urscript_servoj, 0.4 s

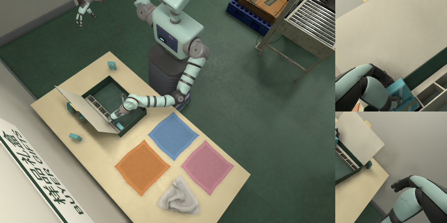R joints 30 131 -7 113 136 -66 45, 423 -369 395, 0 0 -100, 100 0 0, 81, tips 13 -10 103, 18 89 104, 3 90 105. L joints 57 26 -31 74 44 -66 62, 687 98 109, 22 -27 -94, -97 -1 -23, 20, tips 13 -22 104, 17 -54 105, 3 -54 105. Torso joints 238. Base. Camera 832 601 1257, -34 -23 -91, -69 72 7
servoj([0.5277, 2.2925, -0.1155, 1.9776, 2.3764, -1.1586, 0.7794]) # right
rq_move(0) # right
set_thumb([0.013, -0.010, 0.103]) # right
set_index([0.018, 0.089, 0.104]) # right
set_middle([0.003, 0.090, 0.105]) # right
servoj([0.9958, 0.4536, -0.5398, 1.2982, 0.7724, -1.1444, 1.0862]) # left
rq_move(193) # left
set_thumb([0.013, -0.022, 0.104]) # left
set_index([0.017, -0.054, 0.105]) # left
set_middle([0.003, -0.054, 0.105]) # left
set_torso([0.238])
set_base([0.000, 0.000, 0.0000])

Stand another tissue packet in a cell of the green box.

servoj([0.9844, 0.4466, -0.5469, 1.2823, 0.7523, -1.1138, 1.0773]) # left
rq_move(240) # left
set_thumb([0.013, -0.028, 0.103]) # left
set_index([0.018, -0.049, 0.104]) # left
set_middle([0.003, -0.053, 0.104]) # left
